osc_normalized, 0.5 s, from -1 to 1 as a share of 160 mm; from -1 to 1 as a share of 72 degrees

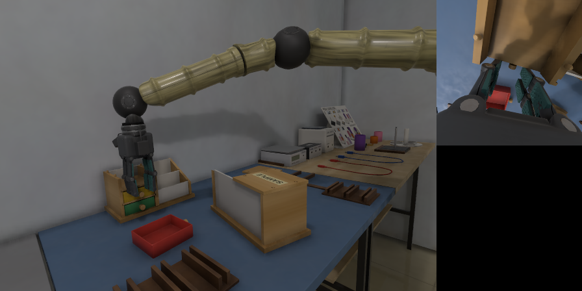R 972 23 97, -3 1 -100, -45 -89 0, 40. Base. Camera 542 537 306, 35 -92 -16, -94 -34 -5

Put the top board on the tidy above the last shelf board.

[-0.189, 0.044, 0.147, 0.047, -0.008, -0.024, 0.29, 0.000, 0.000, 0.000]
